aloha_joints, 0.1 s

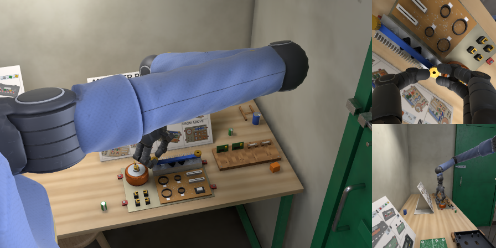R joints 71 77 -98 118 -68 -16 3, 515 -511 61, 0 0 -100, -57 82 0, 12, tips 0 -20 159, 15 15 160, -15 15 161. Torso joints 833. Base. Camera -591 -313 1180, 73 -21 -65, -27 -96 -1
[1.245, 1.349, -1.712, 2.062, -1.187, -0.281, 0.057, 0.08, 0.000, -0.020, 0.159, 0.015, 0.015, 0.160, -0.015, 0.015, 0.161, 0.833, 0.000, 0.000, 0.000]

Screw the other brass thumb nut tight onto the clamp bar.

[1.242, 1.351, -1.709, 2.058, -1.186, -0.272, 0.488, 0.00, 0.000, -0.014, 0.156, 0.015, 0.010, 0.157, -0.015, 0.010, 0.158, 0.834, 0.000, 0.000, 0.000]
